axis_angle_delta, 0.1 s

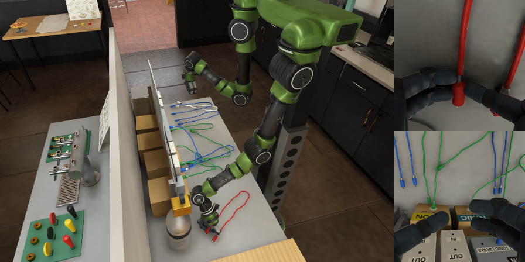R 308 -417 351, 0 18 -98, -21 96 18, 22, tips 0 -20 130, 12 19 131, -12 20 131. L 400 312 -1, 7 5 -100, -63 78 0, 7, tips 0 13 127, 12 -11 129, -12 -13 130. Base. Camera 590 912 1229, -17 -73 -66, -97 25 -2

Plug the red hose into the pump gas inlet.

right position: 0.0 0.0 0.0; thumb: 0.0 0.0 0.0; index: 0.0 0.0 0.0; middle: 0.0 0.1 0.0
left position: -0.2 -0.1 1.2; rotation: 0.09 0.28 -0.96 0.3; gripper: 0.0; thumb: 0.0 -1.6 -1.1; index: 0.0 1.3 -0.7; middle: 0.0 1.5 -0.8
base: 0.0 0.0 0.0
